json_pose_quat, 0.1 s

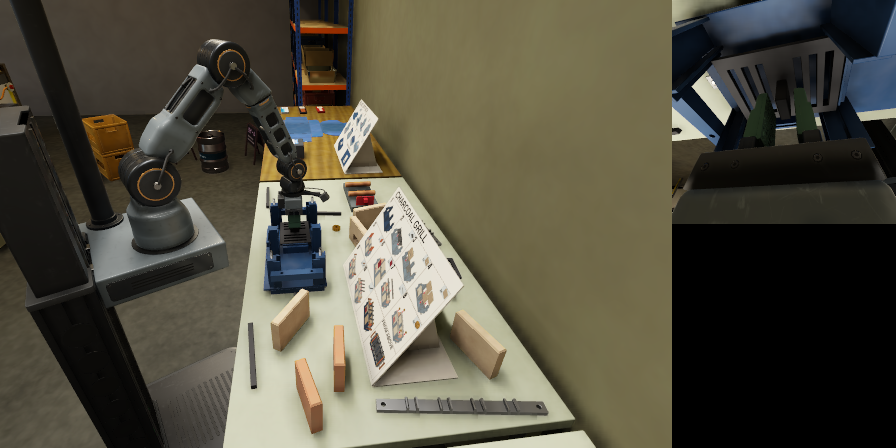R 441 22 91, 0 0 -100, -45 -89 0, 24. Base. Camera -24 -881 682, 49 71 -51, 83 -56 2
{"arm": {"position": [0.441, 0.022, 0.091], "rotation": [0.002, -0.973, 0.232, -0.001], "gripper": 0.024}, "base": [0.000, 0.000, 0.000]}

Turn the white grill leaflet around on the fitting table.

{"arm": {"position": [0.442, 0.020, 0.128], "rotation": [0.002, -0.968, 0.251, -0.001], "gripper": 0.038}}
